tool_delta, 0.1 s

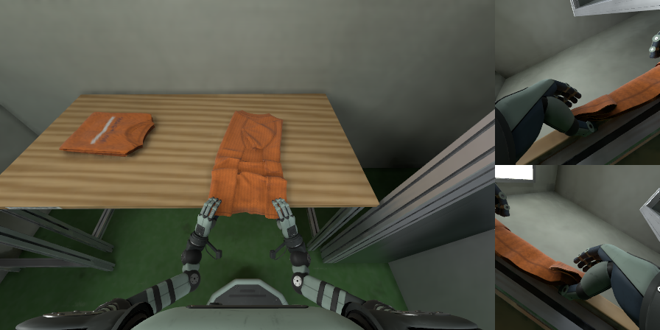R 100 630 296, -42 5 91, -2 -100 4, 49, tips 13 9 105, 18 70 105, 3 70 105, -10 71 103. L -105 626 296, 48 3 88, -1 100 -3, 52, tips 13 -5 104, 17 -70 105, 3 -70 106, -11 -71 103. Base. Head 0 52. Camera 631, 0 79 62, 100 0 0

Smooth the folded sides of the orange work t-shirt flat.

R500507500500500500500t500500500i500500500m500500500r500500499 L500492500500500500487t500497500i500499500m500500500r500500500 B500500500 E501500
